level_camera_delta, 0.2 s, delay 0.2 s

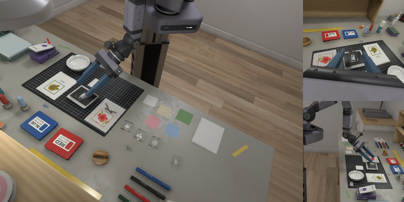R -194 620 553, -65 58 -49, -60 0 80, 71. Camera 696, 10 77 63, 99 -13 0

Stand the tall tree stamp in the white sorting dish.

R494513497500500500500
